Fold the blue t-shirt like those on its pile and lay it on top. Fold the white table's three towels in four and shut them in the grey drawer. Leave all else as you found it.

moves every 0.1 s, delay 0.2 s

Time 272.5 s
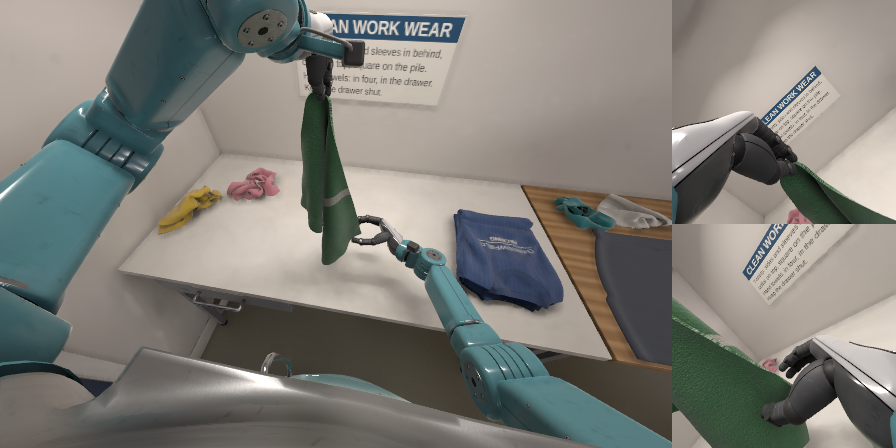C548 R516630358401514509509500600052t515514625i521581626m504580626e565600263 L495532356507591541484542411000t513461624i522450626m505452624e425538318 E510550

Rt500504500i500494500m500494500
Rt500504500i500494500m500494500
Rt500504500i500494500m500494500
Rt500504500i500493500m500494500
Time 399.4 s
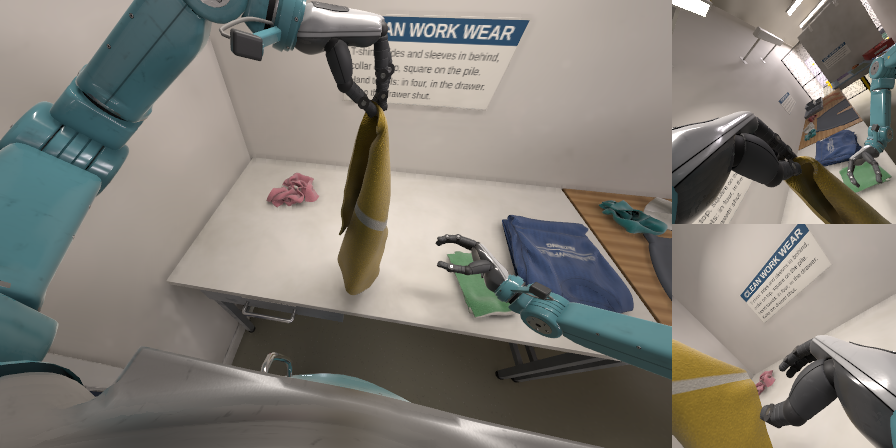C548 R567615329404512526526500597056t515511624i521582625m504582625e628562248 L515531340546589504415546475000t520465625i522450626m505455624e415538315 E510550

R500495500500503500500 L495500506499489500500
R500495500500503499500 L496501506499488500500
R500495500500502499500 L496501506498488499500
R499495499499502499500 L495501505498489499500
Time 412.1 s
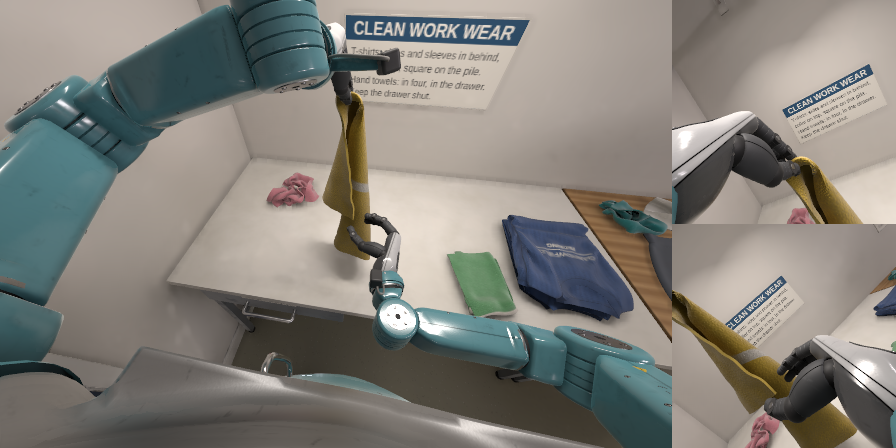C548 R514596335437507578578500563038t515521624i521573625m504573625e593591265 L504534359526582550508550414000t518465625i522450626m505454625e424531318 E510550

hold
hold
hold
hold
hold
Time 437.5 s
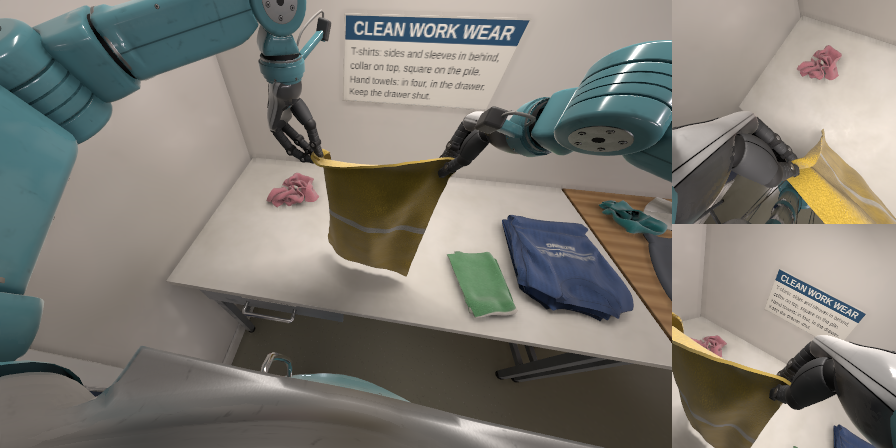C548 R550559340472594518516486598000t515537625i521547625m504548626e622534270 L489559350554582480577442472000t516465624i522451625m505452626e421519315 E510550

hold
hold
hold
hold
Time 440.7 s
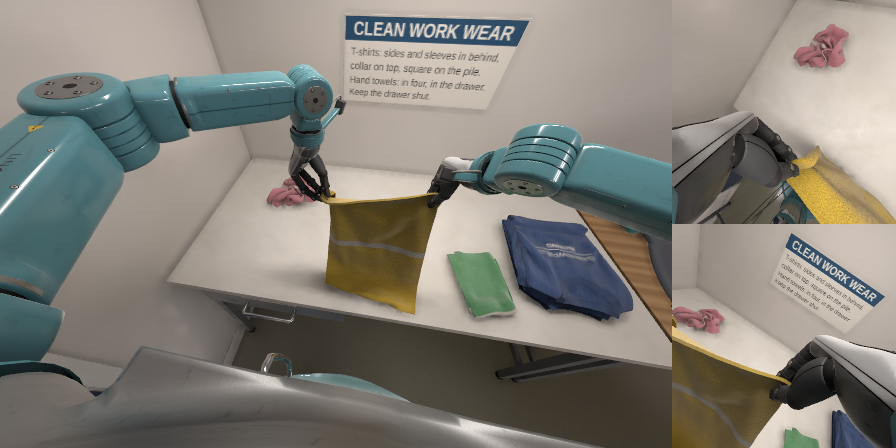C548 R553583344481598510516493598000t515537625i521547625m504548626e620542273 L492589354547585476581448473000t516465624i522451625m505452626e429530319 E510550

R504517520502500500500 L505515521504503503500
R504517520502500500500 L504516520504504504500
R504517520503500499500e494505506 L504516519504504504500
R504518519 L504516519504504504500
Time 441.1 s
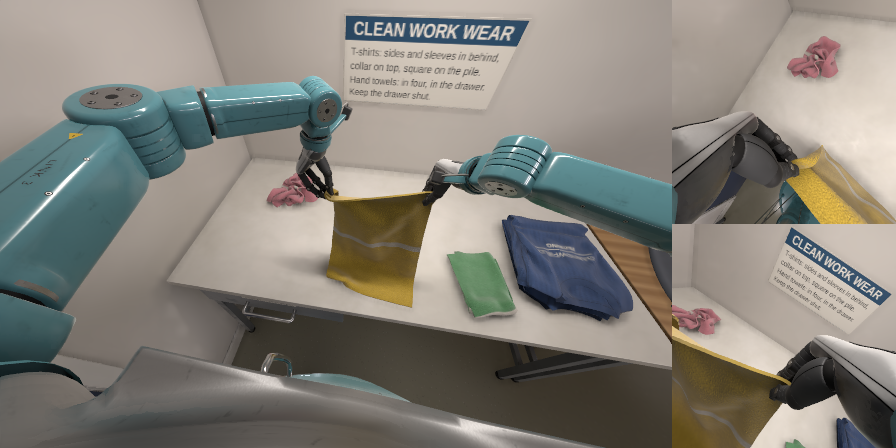C548 R555590353481597512516491598000t515537625i521547625m504548626e617546275 L494595363543588478582452468000t516465624i522451625m505452626e436533320 E510550

R504518520502500500500 L504517520504504504500
R503518519502500500500 L504516519504504504500
R503515515 L503513515504503503500
R502510510502500500500 L502510511503502502500
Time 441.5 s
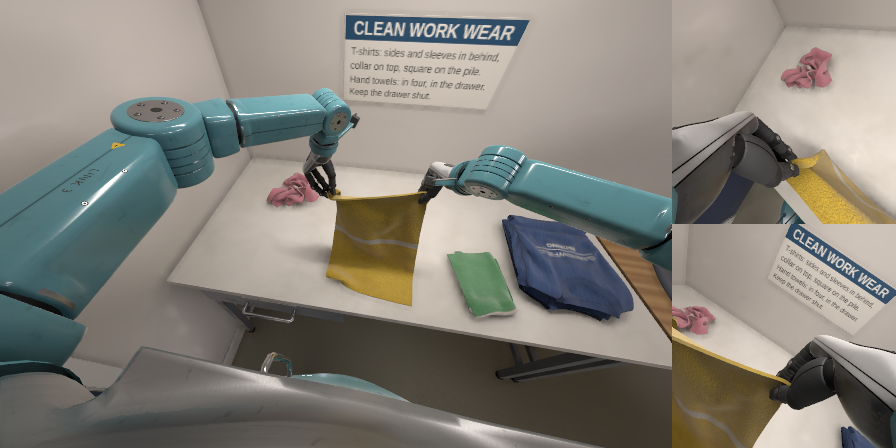C548 R556598361481597514516489598000t515537625i521547625m504548626e614549278 L495603371536591480582459461000t516465624i522451625m505452626e445537320 E510550

R502505505
L500501502
hold
R500500500
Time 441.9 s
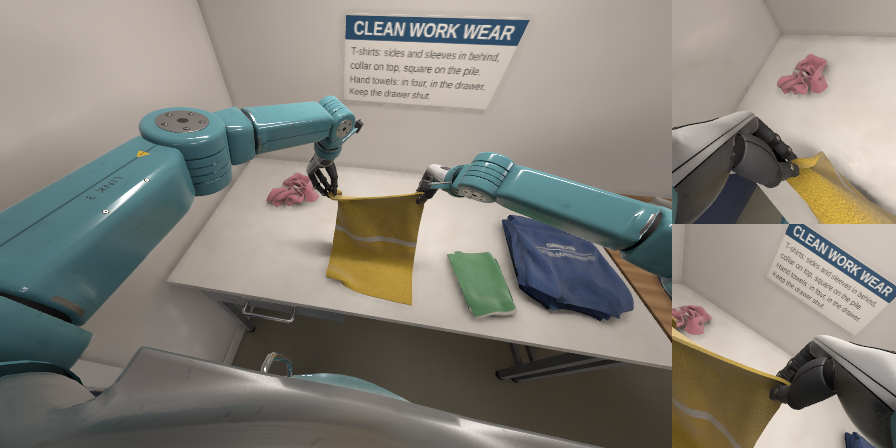C548 R557602365482597516516486598000t515537625i521547625m504548626e612551279 L496606375534592482582462457000t516465624i522451625m505452626e452540320 E510550

hold
hold
hold
hold
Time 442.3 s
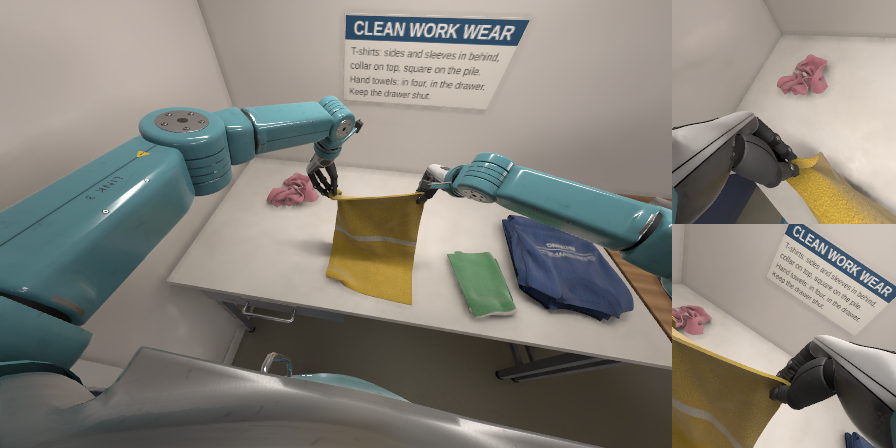C548 R557602365482597517516486598000t515537625i521547625m504548626e612551279 L496606375534592482582462457000t516465624i522451625m505452626e452540320 E510550

R500499500
Re500500501 Le499500501
Re501502501 L500499500e498501501
Re502505501 Le497503502
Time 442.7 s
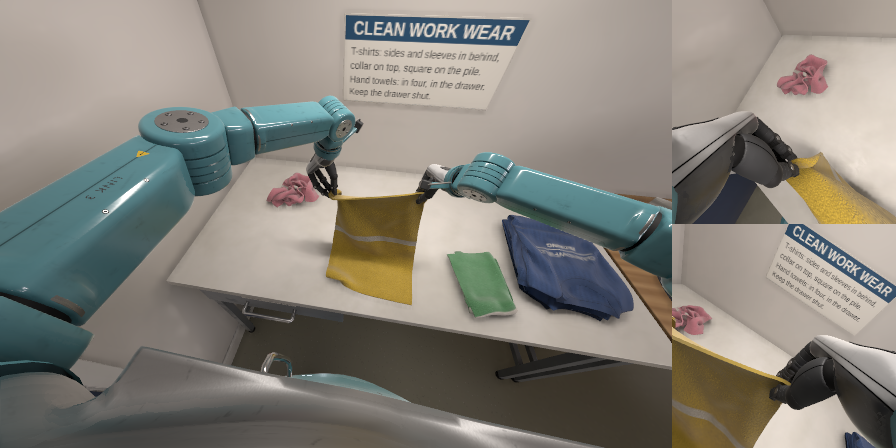C548 R557601365482597517516486598000t515537625i521547625m504548626e612551279 L496606375534592482582462457000t516465624i522451625m505452626e452540320 E510550

R501498500e502506501 Le496505502
Re503508502 Le496507503
Re503509502 Le496507503
Re503510503 Le496508503
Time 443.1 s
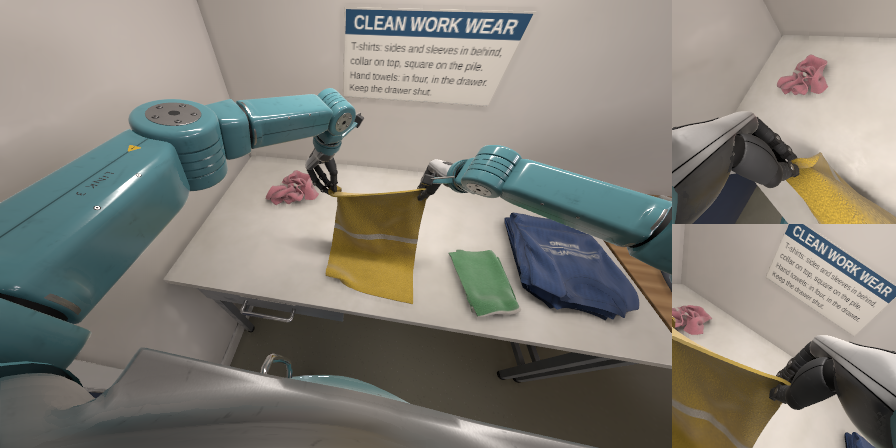C548 R557597364482597517516486598000t515537625i521547625m504548626e612549279 L496601375534593482582462457000t516465624i522451625m505452626e450537320 E510550

Re503510503 L500498501e495508503
Re503512503 Le495510503
R500499500e502512503 Le496510503
Re502510503 Le496509503
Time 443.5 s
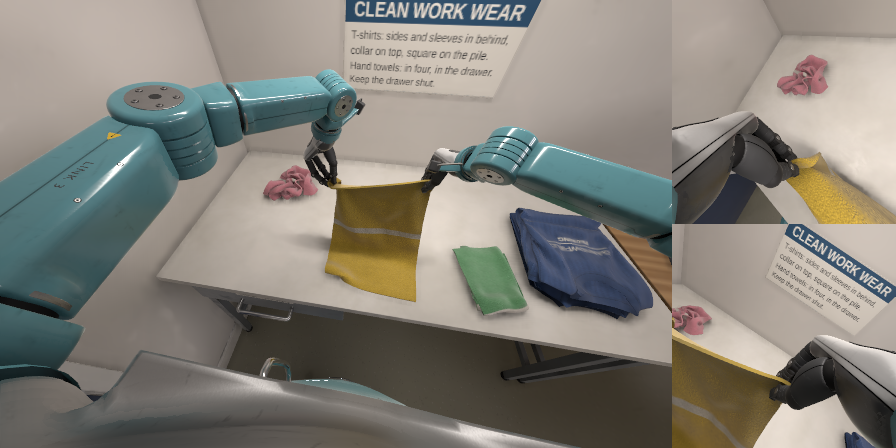C548 R557588363482597517516486598000t515537625i521547625m504548626e613544278 L495593373534593482582462457000t516465624i522451625m505452626e448531319 E510550

Re502511504 Le497509503
Re502512504 Le497510503
Re502512504 Le497510503
R500500500e502511504 L500500500e497510503
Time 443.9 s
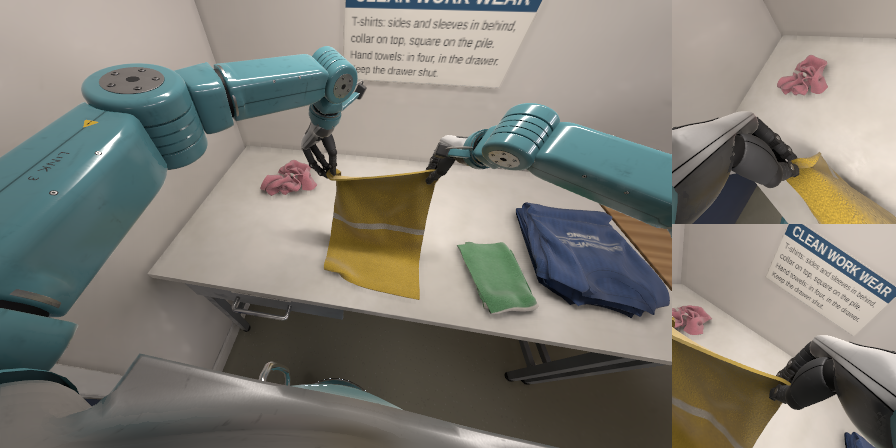C548 R556581361482597517516486598000t515537625i521547625m504548626e614542278 L495585371534593482582462457000t516465624i522451625m505452626e446528319 E510550

Re501510504 Le498510503
Re501509503 Le498508502
R500500500e501507503 L500500500e499506502
Re500506503 L500501500e500506501
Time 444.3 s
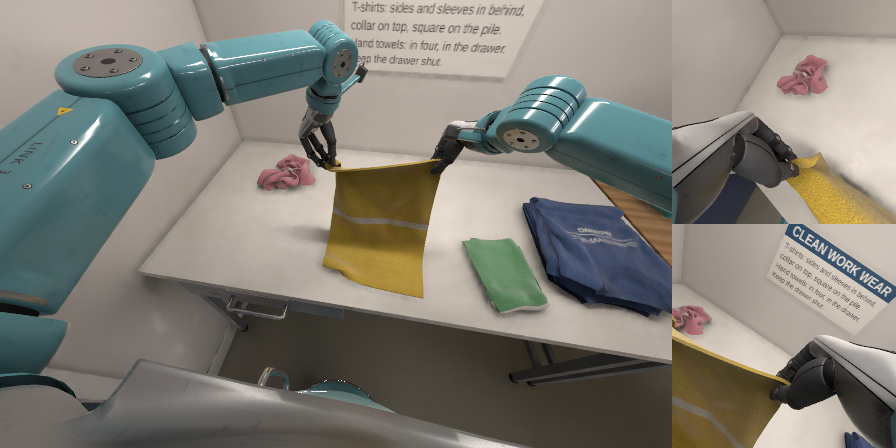C548 R556571359482597517516486598000t515537625i521547625m504548626e615538277 L495576369534593482582462457000t516465624i522451625m505452626e445523318 E510550

Re500504502 Le499504501
hold
hold
hold
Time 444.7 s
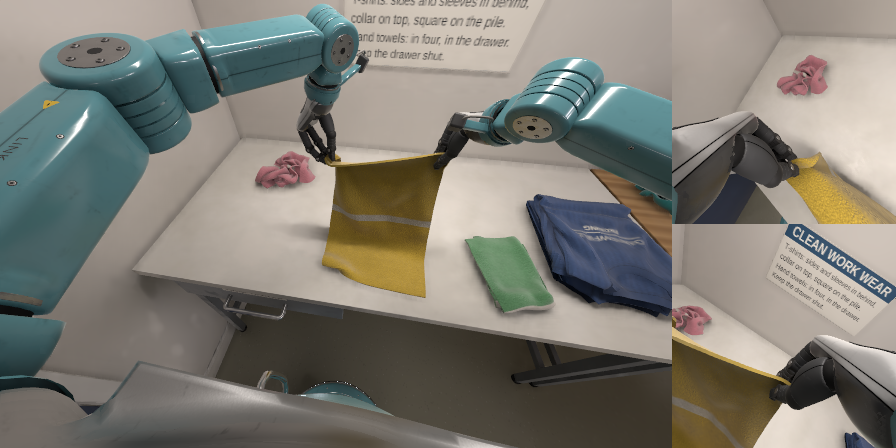C548 R556567357482597517516486598000t515537625i521547625m504548626e615536276 L495572368534593482582462457000t516465624i522451625m505452626e444521317 E510550

hold
hold
hold
hold
hold
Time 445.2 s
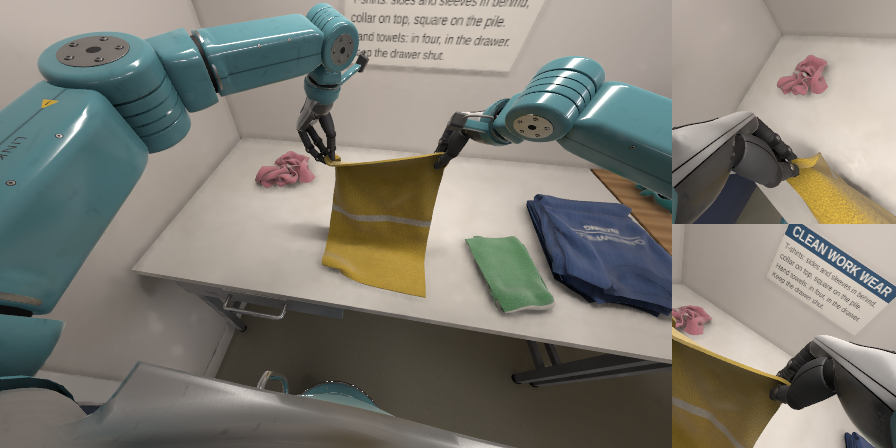C548 R556567357482597517516486598000t515537625i521547625m504548626e615536276 L495572368534593482582462457000t516465624i522451625m505452626e444521317 E510550

hold
R501504504 L500503504501501501500
R502507508501500500500 L501507508502502502500
R503511512502500499500 L502511512503503503500
R503514514502501499500 L502513515504503503500
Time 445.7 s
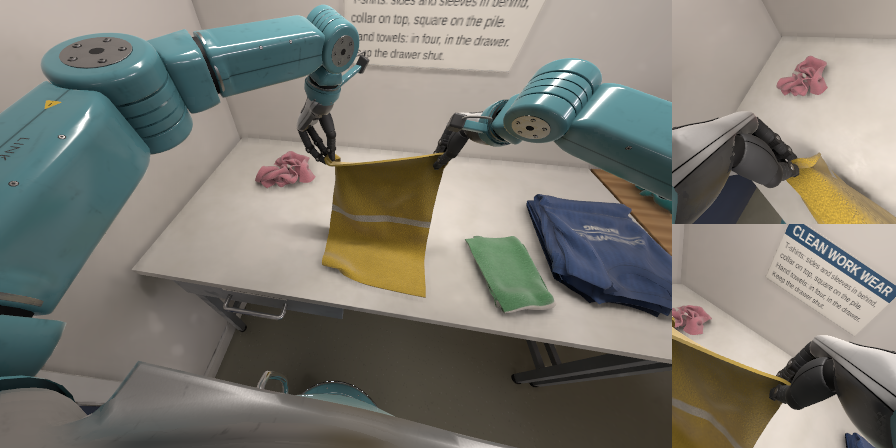C548 R556568359482597517516486598000t515537625i521547625m504548626e615536277 L495573369533593483582463456000t516465624i522451625m505452626e445521317 E510550

R503516515502501500500 L502514516505503503500
R503516515503500500500 L502514516505503503500
R504516515 L503515515505504504500
R504517515503500499500 L503515515505504503500
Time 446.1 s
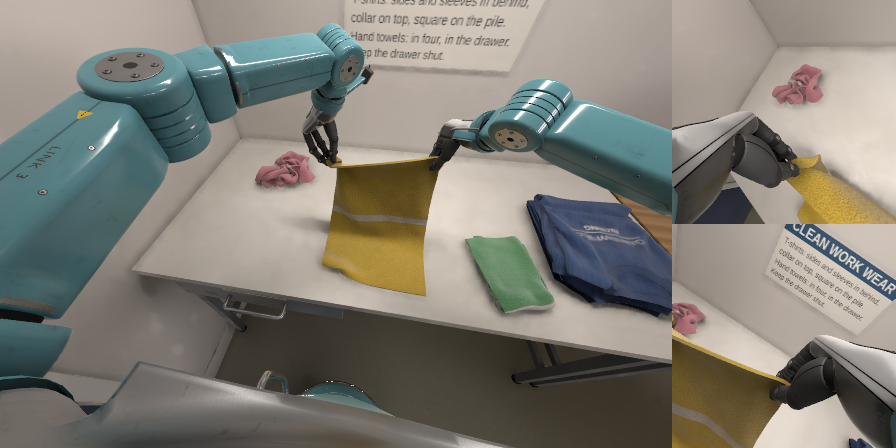C548 R557574365482596520517483597000t515537625i521547625m504548626e613539278 L495578375528595486581469451000t516465624i522451625m505452626e450524317 E510550

R503517514 L503516514505503502500
R503518514503500500500 L501516514504503502500
R504518514503500500500 L501516514503503502500
R503518512503500500500 L502516513503503501500
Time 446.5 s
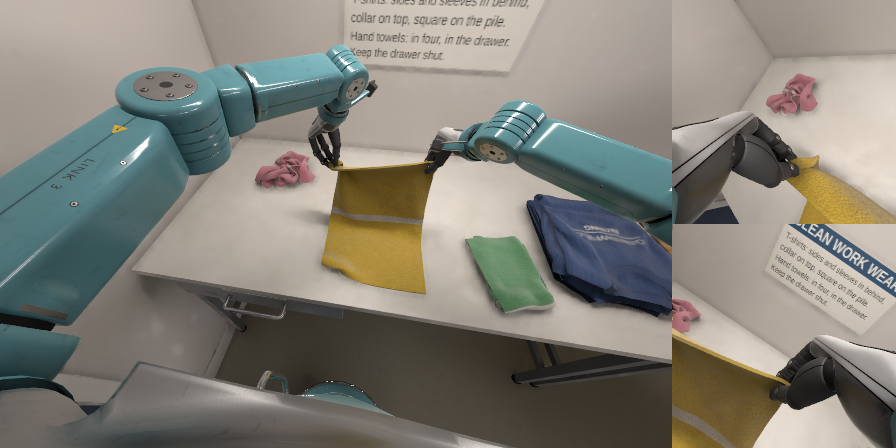C548 R558581371483596523516480597000t515537625i521547625m504548626e610544280 L497585381524597491580475445000t516465624i522451625m505452626e456529317 E510550

R503515510 L501514511503502501500
R502511507502500499500 L500510508503501501500
R501506503 L500505504
R501502501
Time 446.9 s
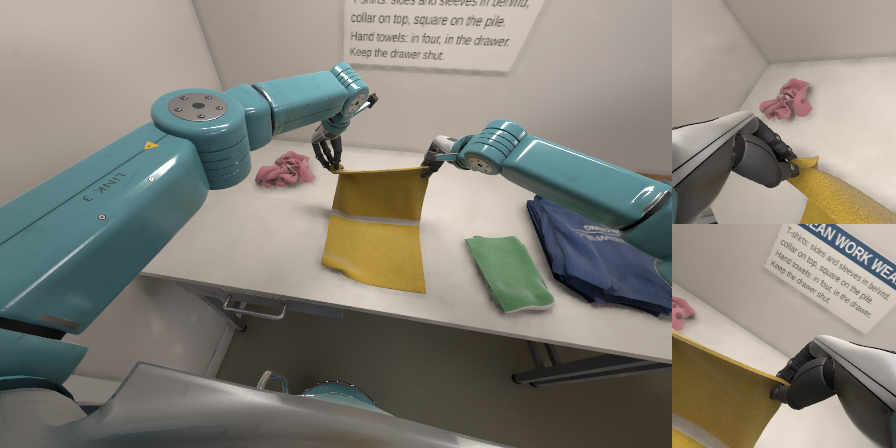C548 R559588376483595526516477596000t515537625i521547625m504548626e608548281 L497591386522597493578479441000t516465624i522451625m505452626e461533316 E510550

hold
L499500500500500500500
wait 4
R501499500 L499499501
R501493499e501491499 L499493501e500493499
R501484499e500483498 L499484500e501486497
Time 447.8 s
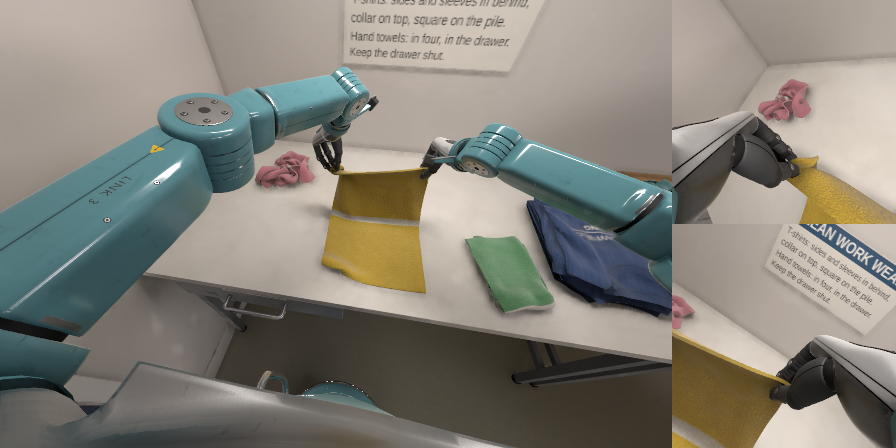C548 R559589377484595527516476596000t515537625i521547625m504548626e607549281 L498592387521598494578479441000t516465624i522451625m505452626e463534316 E510550

R500476499e498479497 L499476499e503481495
R500476500e497479497 L499477499500500500500e506481493
R501481500e497481497 L499482500e509484493
R501485501e497482497 L499485501e512487492
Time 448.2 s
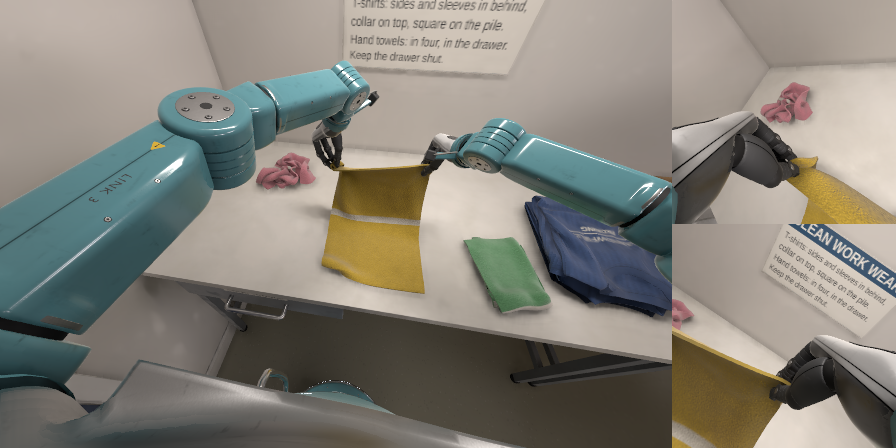C548 R559587377484595527516476596000t515537625i521547625m504548626e607547282 L498589388522597495578479441000t516465624i522451625m505452626e464533316 E510550

R501489500e497483497 L500488501e517490489
R501495500e498490498 L499495501e516495490
Re499497499
hold
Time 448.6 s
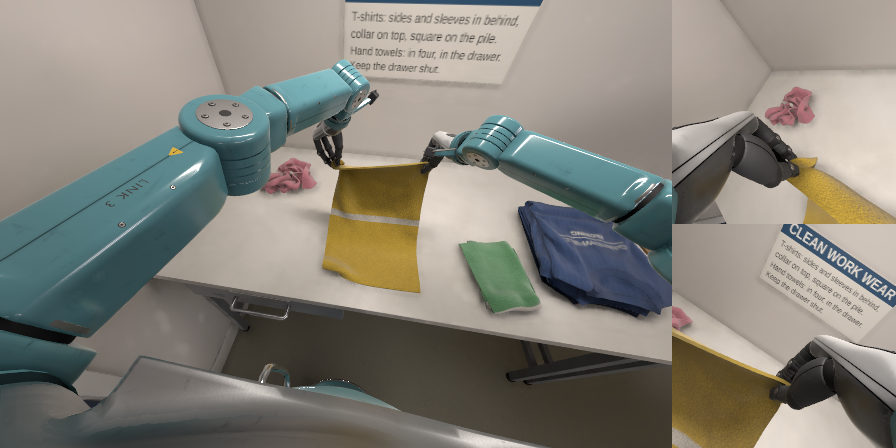C548 R559588380484595527516476596000t515537625i521547625m504548626e606547283 L498590390522597494578479441000t516465624i522451625m505452626e470535314 E510550

L500500501
hold
R501499499
hold
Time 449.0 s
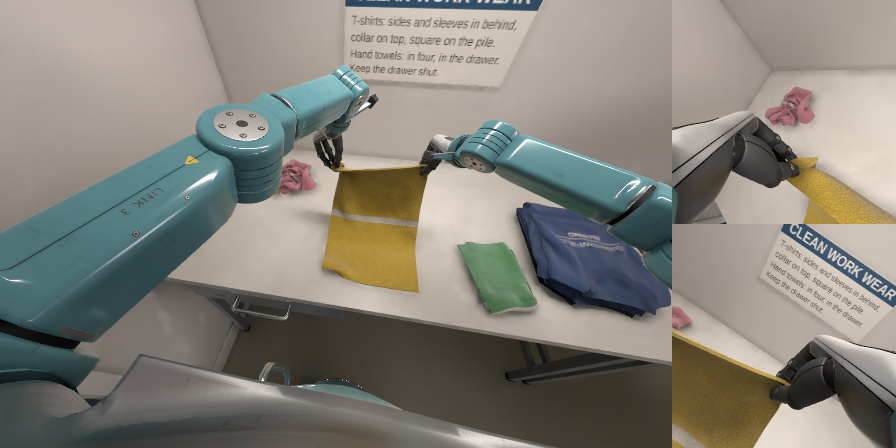C548 R560590380484595526516476596000t515537625i521547625m504548626e606548284 L498592390522597494578479441000t516465624i522451625m505452626e472537313 E510550

hold
hold
hold
R500496496 L499496497499499499500
R499492491499500501500 L498492492498498499500
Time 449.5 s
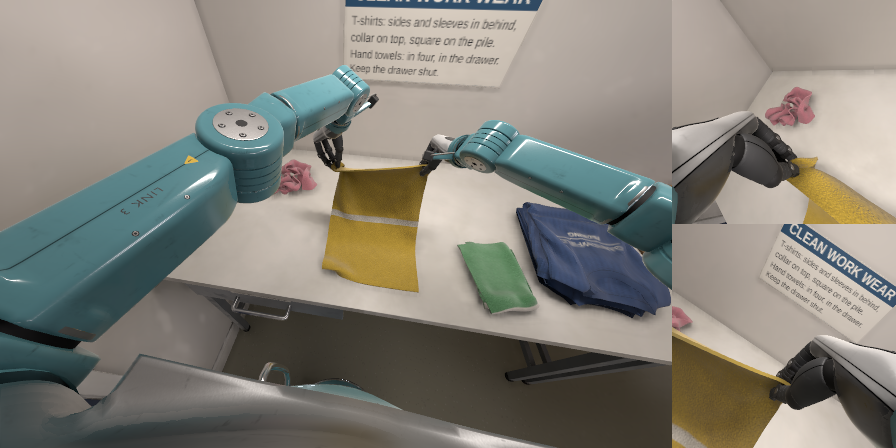C548 R560590380484595527516476596000t515537625i521547625m504548626e606548284 L498592390522597494578479441000t516465624i522451625m505452626e472537313 E510550

R498488485498500501500 L495487485497497498500
R497485480497500501500 L495484481496497497500
R496484479496500501500 L494482479495496497500
R497484479496500501500 L495482478495496498500
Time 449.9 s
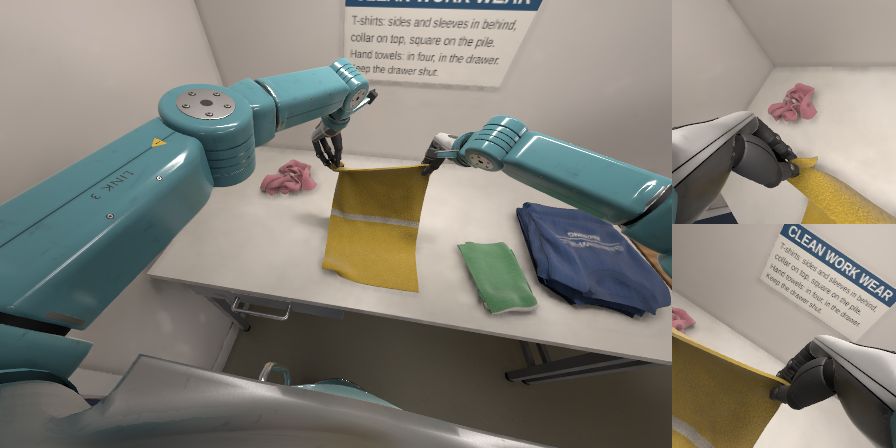C548 R559586375483595525516478596000t515537625i521547625m504548626e608546282 L497589386524597492579476444000t516465624i522451625m505452626e463533316 E510550

R497484479497500501500 L495482478495496498500
R497484478497500501500 L495482478495496497500
R497484478496500501500 L494482478495496497500
R497484480496500500500e506488495 L495482479495496497500
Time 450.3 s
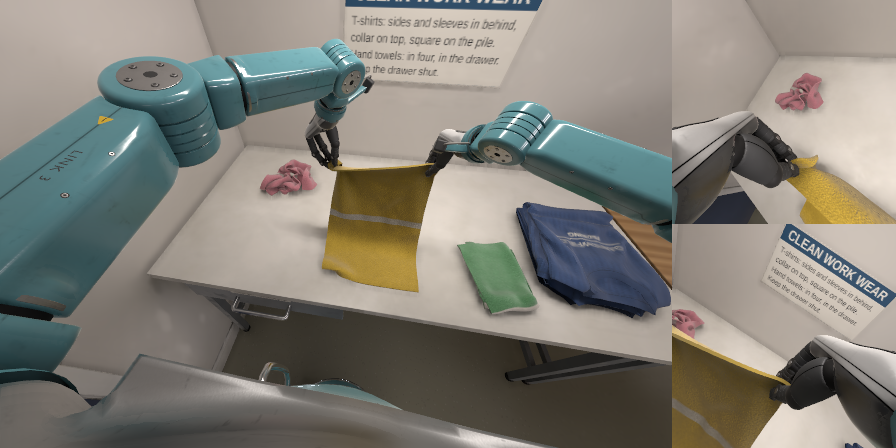C548 R557580366482596521516482597000t515537625i521547625m504548626e612543279 L496581377528595487581470450000t516465624i522451625m505452626e452526318 E510550

R497487484497500500500e505488496 L496485483496496498500
R498491488498500500500 L497489488497497499500
R499496494 L498494493498499499500
R500498498499500501500
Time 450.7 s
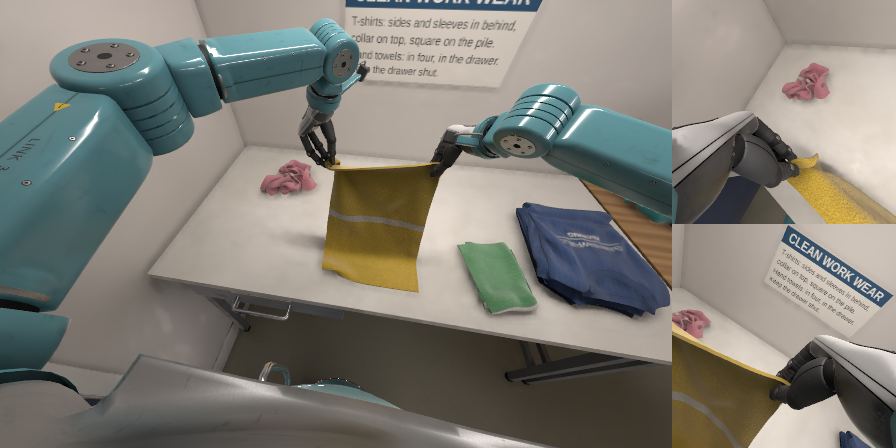C548 R556574358482597517517486598000t515537625i521547625m504548626e615539277 L494575369532593484582464456000t516465624i522451625m505452626e445523318 E510550

hold
hold
hold
hold
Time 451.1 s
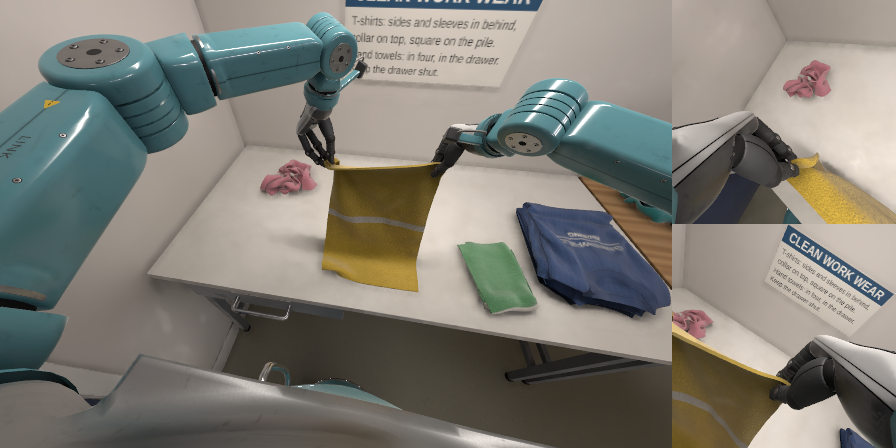C548 R556573357481597515517488598000t515537625i521547625m504548626e616538276 L494574368533593483582463457000t516465624i522451625m505452626e443522318 E510550

hold
R500498500 L500499500
R500493500e497506500 L500493499e500507501
R500485500e495508500 L500485499e501507500
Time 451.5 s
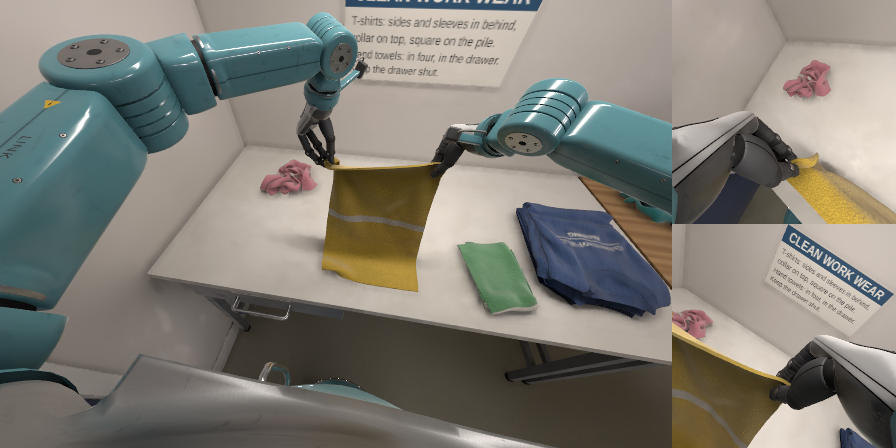C548 R556573357481597515517488598000t515537625i521547625m504548626e616538276 L494574368533593483582463457000t516465624i522451625m505452626e443522318 E510550

R500478499e493505500 L499478500e503502499
R500475499e492501501 L500475500e506497498
R500477500e492497500 L500477500e506494498
R500480500e493493500 L500480500e505492497
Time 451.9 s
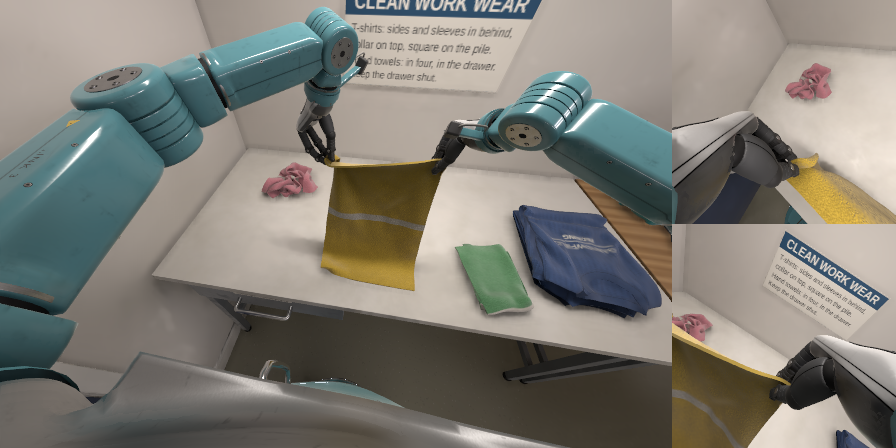C548 R556571358481597516517488598000t515537625i521547625m504548626e614546278 L494572369533593483582463457000t516465624i522451625m505452626e444529320 E510550

R500481500e494492499 L500481500e505492497
R500482500e493493499 L500482500e506492497
R500481501t505539480e491494499 L500481500e507492497
R500483501e490496499 L500483500e508494496
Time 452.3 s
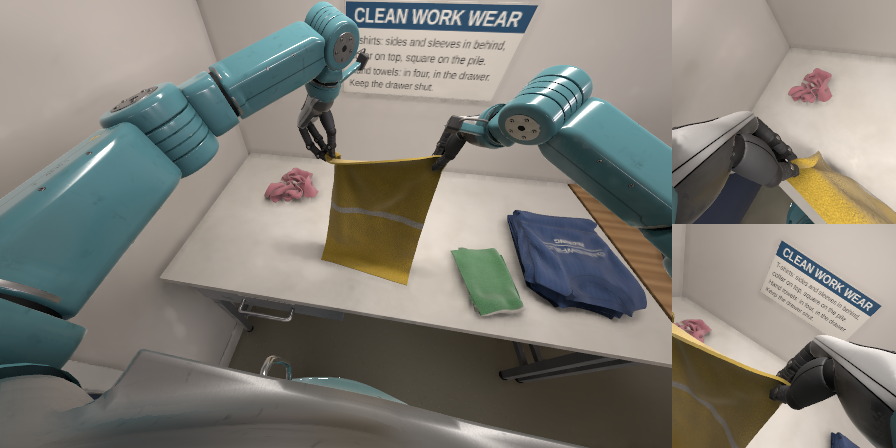C548 R556571360481597515517488598000t515537625i521547625m504548626e611552279 L495572371533593483582463457000t516465624i522451625m505452626e447534320 E510550

R500489500e490501498 L500490500e507498496
R500497500e493506499 Le504501498
Re497505500
L500500501
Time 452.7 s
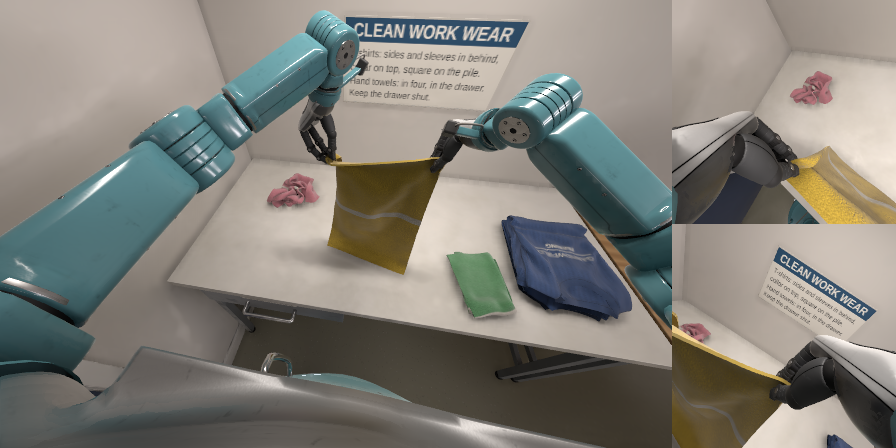C548 R557573362481597515517488598000t515537625i521547625m504548626e607558280 L495574372533593483582463457000t516465624i522451625m505452626e450540320 E510550

R500498500
hold
hold
hold
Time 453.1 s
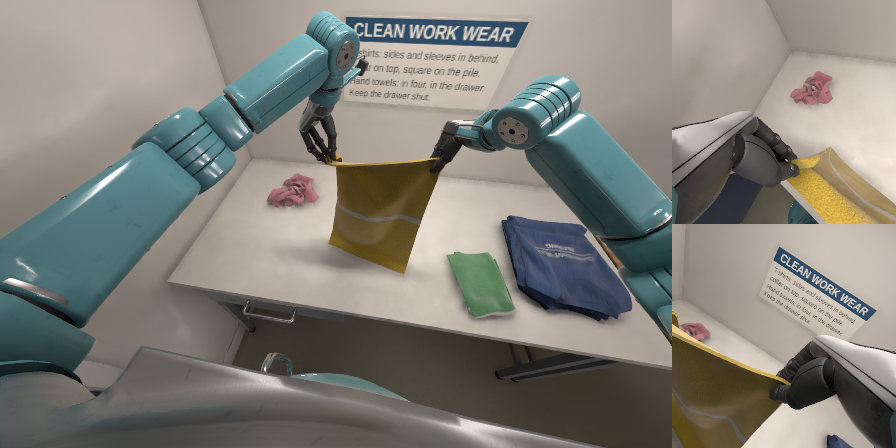C548 R557573362481597515517488598000t515537625i521547625m504548626e607560280 L495574372533593483582463457000t516465624i522451625m505452626e450540320 E510550

hold
hold
hold
R500496496 L499496496499499499500e495496501
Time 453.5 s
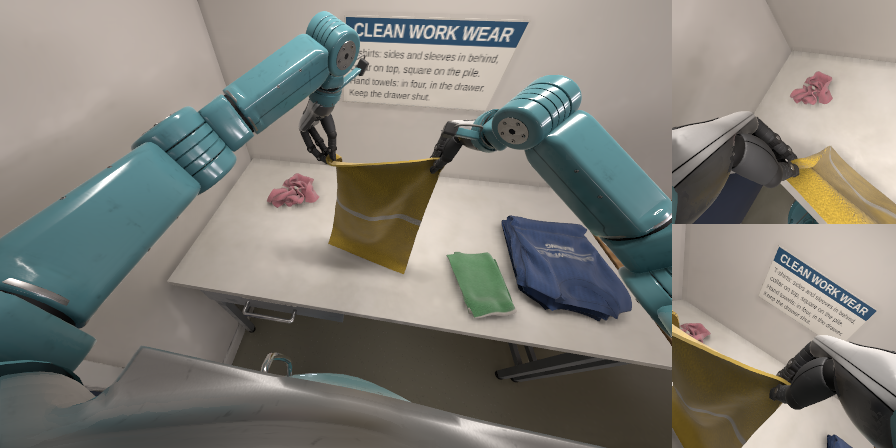C548 R557573362481597515517488598000t515537625i521547625m504548626e607560280 L495574372533593483582463457000t516465624i522451625m505452626e450540320 E510550

R499493491499500500500 L498493492498498498500e490491502
R497489486498500500500 L496490486497497497500e483488502
R496486483498500500500 L496487482495497496500e481485501
R497486481498500500500 L495487480494497496500e482485501
